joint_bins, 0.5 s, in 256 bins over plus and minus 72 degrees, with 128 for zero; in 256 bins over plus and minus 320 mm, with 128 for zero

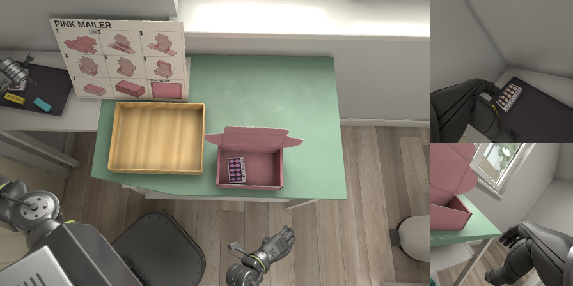R joints 2 49 -22 134 -3 -67 67, 481 -237 849, 45 7 -89, 87 -23 43, 55, tips 13 6 104, 17 73 105, 4 74 106, -11 74 102, -23 74 92. L joints 66 115 -88 94 57 -68 109, 213 741 881, 11 8 -99, 39 -92 -3, 68, tips 12 1 105, 20 -80 105, 5 -80 105, -8 -33 56, -18 -33 50. Torso joints 650. Base. Camera 349 -101 1829, 19 21 -96, 73 -69 0

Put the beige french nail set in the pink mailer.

128 128 128 128 128 128 128 172 128 128 128 128 128 128 128 128 128 128 128 128 128 128 128 126 108 119 85 139 134 132 216 128 128 128 128 128 128 128 128 128 128 128 128 128 128 128 128 128 128 128
